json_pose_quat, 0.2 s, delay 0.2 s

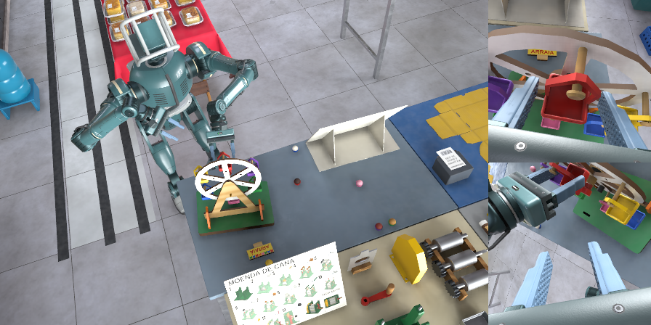R 485 -129 442, 39 56 -73, 33 -82 -46, 42. L 635 -23 336, 65 -34 -68, -46 -89 0, 68. Base. Camera 1586 -423 1631, -54 28 -79, 56 83 -9
{"right": {"position": [0.485, -0.129, 0.442], "rotation": [0.277, -0.924, -0.106, -0.243], "gripper": 0.042}, "left": {"position": [0.635, -0.023, 0.336], "rotation": [0.096, 0.890, -0.217, 0.390], "gripper": 0.068}, "base": [0.000, 0.000, 0.000]}

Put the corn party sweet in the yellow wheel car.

{"right": {"position": [0.507, -0.182, 0.385], "rotation": [0.252, -0.914, -0.126, -0.292], "gripper": 0.051}, "left": {"position": [0.610, 0.009, 0.381]}}
